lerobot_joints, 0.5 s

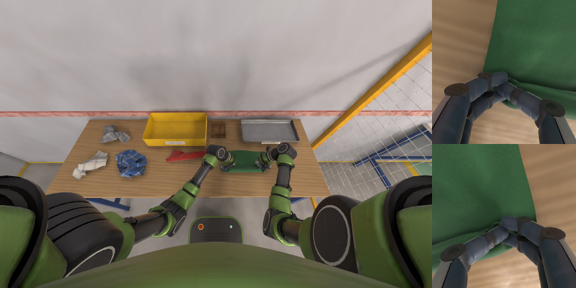R joints 20 2 93 39 -98 87, 465 -291 20, 0 -2 -100, -22 -97 2, 0, tips 0 -3 140, 12 5 144, -12 4 143. L joints -31 7 86 32 -69 124, 459 -68 21, 0 1 -100, 14 -99 -1, 0, tips 0 0 140, 12 -4 144, -12 -1 143. Torso joints 740. Base. Head 0 58. Camera 102 -1 881, 53 0 -85, 0 -100 0
{"right_j1.pos": 20.1, "right_j2.pos": 1.6, "right_j3.pos": 92.6, "right_j4.pos": 39.1, "right_j5.pos": -97.7, "right_j6.pos": 87.0, "right_grip.pos": 0, "right_thumb_x.pos": 0.0, "right_thumb_y.pos": -2.9, "right_thumb_z.pos": 140.4, "right_index_x.pos": 11.5, "right_index_y.pos": 4.9, "right_index_z.pos": 143.8, "right_middle_x.pos": -11.5, "right_middle_y.pos": 3.7, "right_middle_z.pos": 143.1, "left_j1.pos": -31.1, "left_j2.pos": 7.3, "left_j3.pos": 85.8, "left_j4.pos": 31.6, "left_j5.pos": -69.0, "left_j6.pos": 124.0, "left_grip.pos": 0, "left_thumb_x.pos": 0.0, "left_thumb_y.pos": 0.1, "left_thumb_z.pos": 139.9, "left_index_x.pos": 11.5, "left_index_y.pos": -4.1, "left_index_z.pos": 144.5, "left_middle_x.pos": -11.5, "left_middle_y.pos": -1.5, "left_middle_z.pos": 143.4, "t1.pos": 740.1, "forward.pos": 0.0, "left.pos": 0.0, "turn_left.pos": 0.0, "pan.pos": 0.0, "tilt.pos": 58.1}

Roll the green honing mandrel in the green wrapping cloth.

{"right_j1.pos": 20.1, "right_j2.pos": 1.6, "right_j3.pos": 92.5, "right_j4.pos": 39.1, "right_j5.pos": -97.6, "right_j6.pos": 86.9, "right_grip.pos": 0, "right_thumb_x.pos": 0.0, "right_thumb_y.pos": -0.9, "right_thumb_z.pos": 140.4, "right_index_x.pos": 11.5, "right_index_y.pos": 3.9, "right_index_z.pos": 142.8, "right_middle_x.pos": -11.5, "right_middle_y.pos": 3.7, "right_middle_z.pos": 142.1, "left_j1.pos": -31.1, "left_j2.pos": 7.3, "left_j3.pos": 85.6, "left_j4.pos": 31.6, "left_j5.pos": -68.8, "left_j6.pos": 124.0, "left_grip.pos": 0, "left_thumb_x.pos": 0.0, "left_thumb_y.pos": 1.0, "left_thumb_z.pos": 139.9, "left_index_x.pos": 11.5, "left_index_y.pos": -2.1, "left_index_z.pos": 142.5, "left_middle_x.pos": -11.5, "left_middle_y.pos": -2.5, "left_middle_z.pos": 142.4, "t1.pos": 740.0, "forward.pos": 0.0, "left.pos": 0.0, "turn_left.pos": 0.0, "pan.pos": -0.1, "tilt.pos": 58.1}
